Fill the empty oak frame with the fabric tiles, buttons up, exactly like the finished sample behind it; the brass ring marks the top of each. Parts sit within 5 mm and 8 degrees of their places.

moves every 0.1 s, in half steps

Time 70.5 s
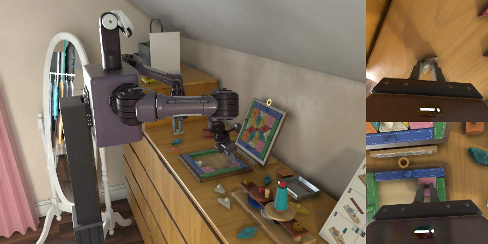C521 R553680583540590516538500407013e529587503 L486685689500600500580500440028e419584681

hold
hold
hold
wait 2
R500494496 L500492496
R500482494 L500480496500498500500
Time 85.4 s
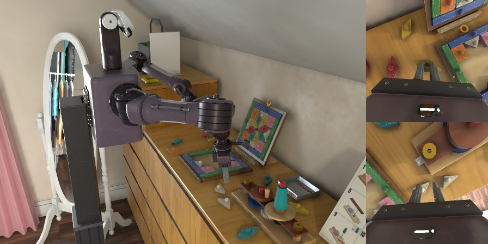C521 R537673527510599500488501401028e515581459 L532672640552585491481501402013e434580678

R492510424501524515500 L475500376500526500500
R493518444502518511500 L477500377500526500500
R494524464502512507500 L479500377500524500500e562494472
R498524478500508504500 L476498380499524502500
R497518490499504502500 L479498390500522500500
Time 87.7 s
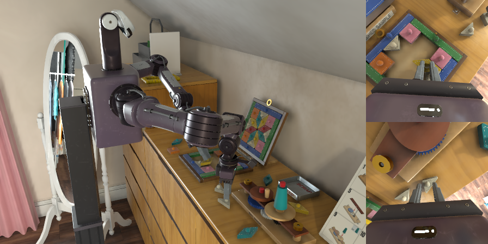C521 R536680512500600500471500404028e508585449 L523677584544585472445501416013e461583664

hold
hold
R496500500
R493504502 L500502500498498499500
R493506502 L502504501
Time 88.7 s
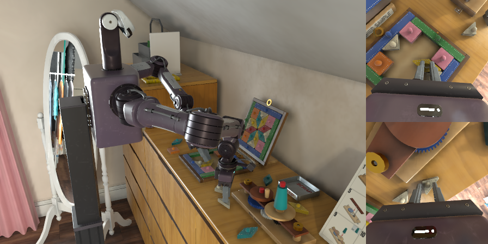C521 R535683513500600500471500404028e509586450 L523679584545585471446500416013e462584664

R496506500 L494506498
R497504501 L492508497
R497502501 L492506497
L494504500
L496502500
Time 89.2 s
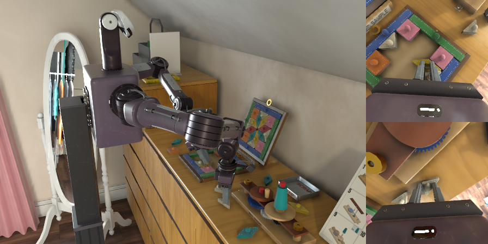C521 R535684513500600500471500404028e509587450 L523681583545585471446500416013e462586663

L497502501
hold
hold
R497498501498500499472 L497500501500500500515
hold
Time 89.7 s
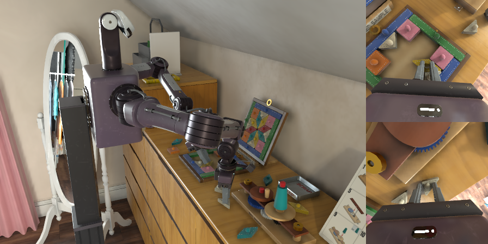C521 R535684513500600500471500404028e509586450 L523681583545585472446501416013e462586663

hold
R497498501
hold
hold
hold
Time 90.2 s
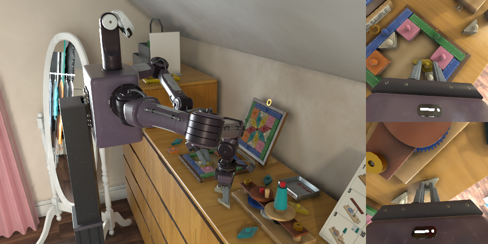C521 R535684513500600499471499404013e509586451 L523681583545585472446500416028e462586663

R497488503 L497490503
R498474506500498500500e503486503 L496482505
R499454515500490500500 L487478512
R498438529500484500500 L476478523
R496442545500474500500 L464484540501500503500
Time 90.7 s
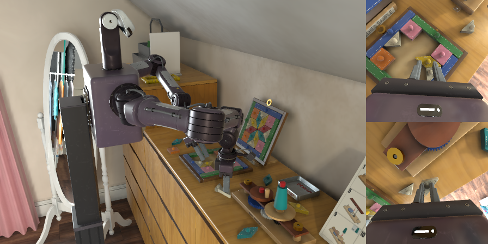C521 R536674517500600500481500402013e510583452 L519677587545585472446501416028e459583666

R497458561500464500500e536464547 L454494556504498508500
R501478577500456500500e548460573 L442500570508496514500
R505492591500448500500 L431502583513496517500
R503498601500440500500 L422504591516494525500e445472527
R501498607500436500500 L416504595518494532500e455470518
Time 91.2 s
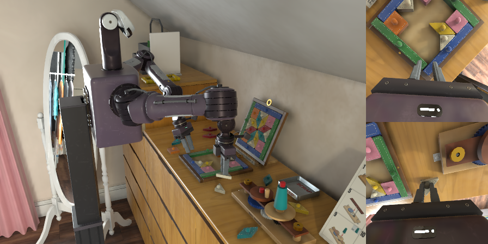C521 R536670538500600499524499403013e521575471 L503677605533592481449500414028e443578674

R501500607500436500500 L418502589519492535500e465490513
R502500605502438501500 L425500581521492535500e483500506
R501500596502442501500 L437502566519494530500e496496500
R503500584503448499500 L453504551514494524500
R503508567503458499500 L467506533510496519500
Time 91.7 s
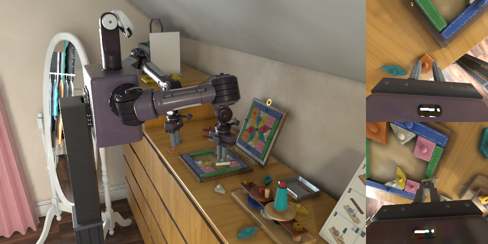C521 R537670566500600499573500432013e527573499 L485678626505600497455500411028e436576677

R500518551500468500500 L479508518507498511500
R500528534500478500500 L489506507504500506500
R499532519501486498500 L496504500
R500526506503494499500
R499518497
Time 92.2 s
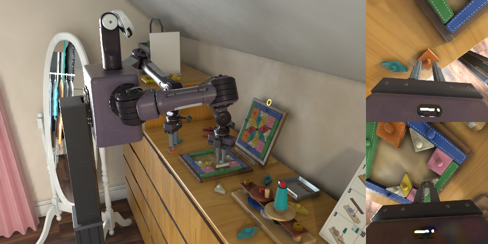C521 R537678576500600500585500447013e528577509 L482680629499600500455500411028e438576676

R500508496500500500500
R497502497
hold
hold
hold
hold
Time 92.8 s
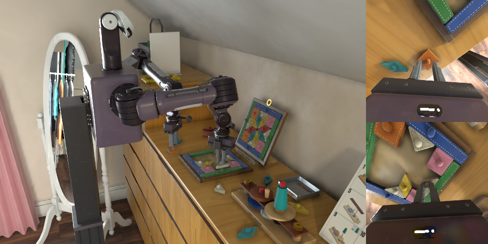C521 R537678576500600499585500447013e528577510 L482679629500600500455500411028e438576676

hold
hold
R500498496 L500498496
R500500494 L500498494
hold
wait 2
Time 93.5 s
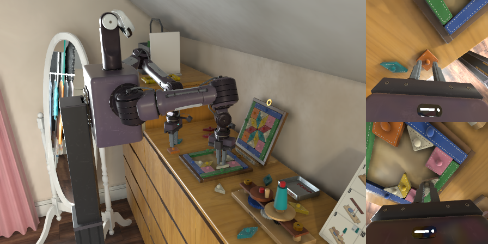C521 R538679575500600499585500447013e528578509 L482679628500600500455500411028e438576676

L497502497
R498500495 L495506496
R498504495502502501500 L494508498
R500506496 L496508499500498500500
R500508496 L497510497
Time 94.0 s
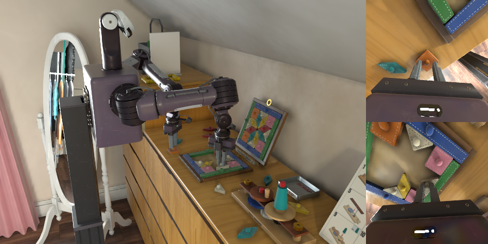C521 R538680575499600500585501447013e528578509 L482682628500600500456500410028e438577676

R500508496 L497510497
R500506494 L499510497
R500506494 L499508497501500498500e502518501
R498506493 L499506497e499522502
R498504493 L496504499
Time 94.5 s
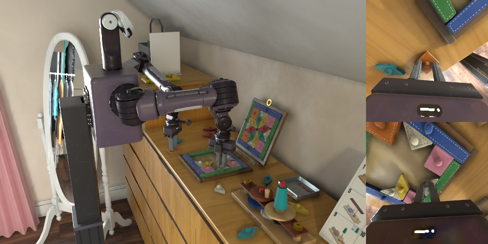C521 R538682575500600500585501447013e528579508 L482684628500600500456500410028e438580677

R498504493
hold
hold
L500498496
hold
R500500496498500499515 L499500497500500500472
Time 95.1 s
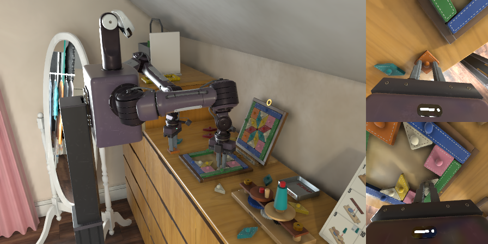C521 R538682574499600500585501447013e528580508 L482685628500600500456500410028e438581677

hold
L499498497
hold
hold
hold
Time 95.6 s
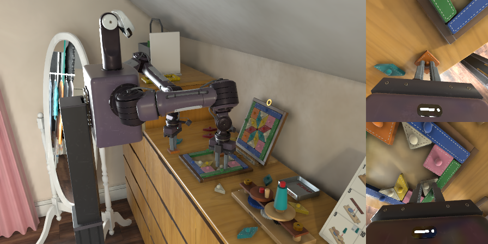C521 R538682574500600500585500447028e528580509 L482685628500600500456500410014e438581677

R497496497 L499496497
R497486497 L500486496
R498472495501504498500 L502472494
R495460485501512498500 L509458486
R493456474500518500500 L520450475502502501500
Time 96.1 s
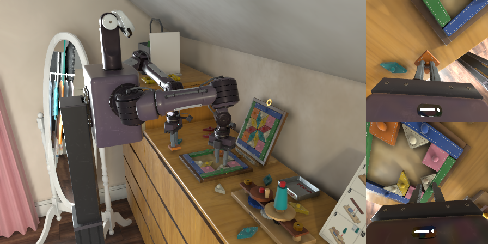C521 R537676572501600500581499442028e528577506 L484678626500600500456500410013e438579677

R494470459500528500500 L533464461
R491488450502540501500 L547482449
R489498436500550500500e497502444 L559494439500502500500
R487500425500558500500e493504433 L567498433
R482500421500564500500e488508428 L565500434500502500500
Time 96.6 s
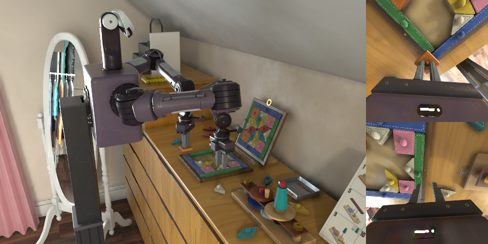C521 R535673556501600500547500412028e527576490 L499674612499600500454500411013e457576667

R481498418500566500500 L559500439
R483496425500562500500 L547504449499502497500
R483500436500554500500 L535510462
R486508450498542499500 L524512477
R490516462497532501500 L512516490
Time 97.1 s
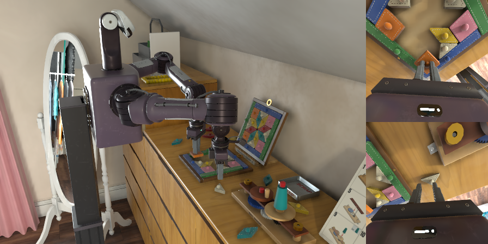C521 R532674538501600500498500400028e522579471 L511677600500600500453500412013e470578655

R492520476499522502500 L505514498
R495522485500514500500 L499508502
R496518494
R496512499 L496500500
R497506501
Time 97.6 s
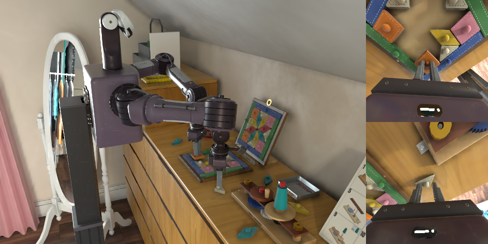C521 R531680535500600500489500401028e521582468 L511679600500600500453500412013e471579654

hold
hold
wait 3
R496498505 L496500505
hold
hold
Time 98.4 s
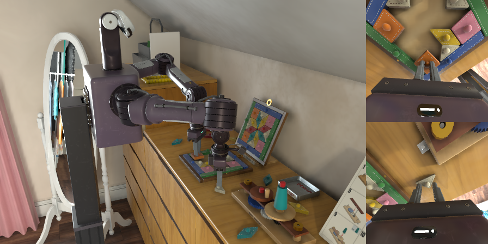C521 R531680535500600500489500401028e521582468 L511679601500600500453500412013e470579654

hold
hold
R496500500 L496498500500502500500
R494504500 L496500500
R493506502 L497504503500502500500
R493508502 L497508503
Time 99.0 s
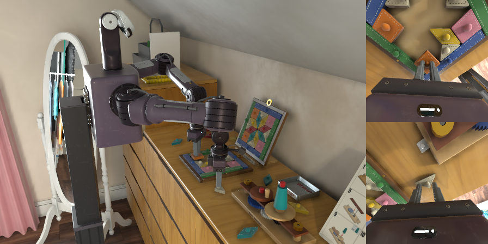C521 R531681535500600500489500401028e521583468 L511679601500600500452500412013e470580654

R496510500 L497508501
R497510501 L495508502
R497508501 L492508504
R496508500 L490506503
R496506500 L493504502
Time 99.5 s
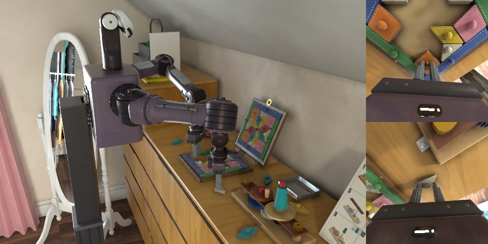C521 R530683535500600500489500401028e521584469 L510682601500600500452500412013e470581655

L495504502
R498500499
hold
L496500500
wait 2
R497498501500500500472 L496500500500500500515
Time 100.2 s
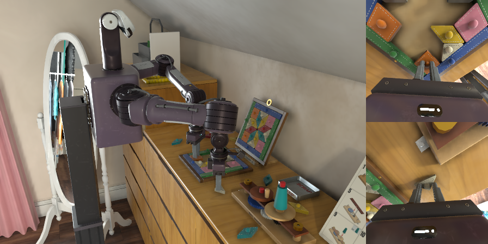C521 R530684535500600500489500401028e521585469 L510682601500600500452500412013e470581655

hold
hold
hold
hold
hold
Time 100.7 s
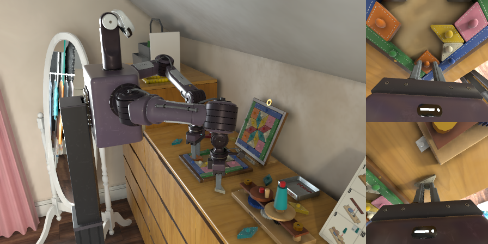C521 R530684535500600500489500401013e521585469 L510683601500600500452500412028e470581655

hold
hold
R497494501 L497494501e501490496
R497482503e501486503 L497482503
R495466509500496500500 L495466509500494500500
R494452521500486500500 L489456517500486500500
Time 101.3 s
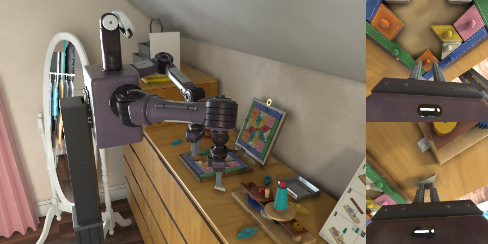C521 R530680536500600500490500400013e521582469 L510679602500600500454500411028e469578656

R495454537500476500500 L484460531500478500500
R494470551498468499500 L478476547500466500500
R495488566500458500500 L473490561500456500500
R495496583500446500500 L468498576500446500500
R493498595500438500500 L463500584500438500500
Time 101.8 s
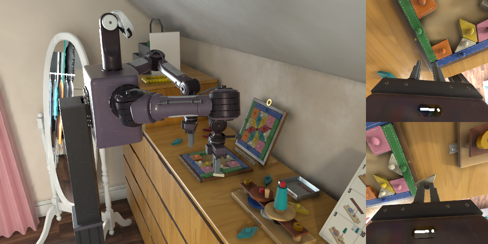C521 R529674552500600500526500404013e526578483 L504673616500600500489500401028e457577666

R491498601500432500500e517486604 L459500589500432500500
R490498603503430499500 L457498593500430500500
R490498603503430499500 L457498593500430500500
R490500603502430501500 L458498585502434501500
R494498602500430500500 L464498574502440501500
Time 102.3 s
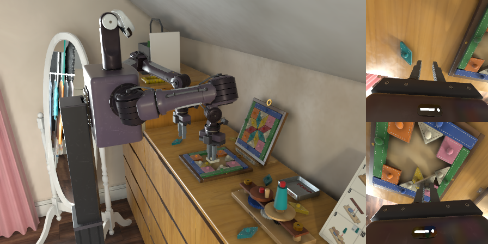C521 R527674581500600500581500441013e527576513 L492673641500600500552500415028e433580678

R494498596501432498500 L472502564500448500500e448504513
R494498585503440499500 L479510552500460500500
R495502571503450499500 L482516536502470501500
R496506556503460499500 L487520523502480501500
R496510541502470501500 L494520511502490501500
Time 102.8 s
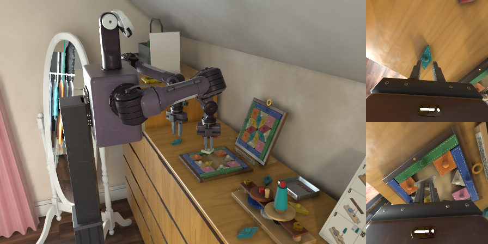C521 R525675604500600500600500491013e520575535 L486677655500600500579500439028e422582681

R497514525500480500500 L496516500500496500500
R498512512500488500500 L499510497
R497510501
R499506497
hold
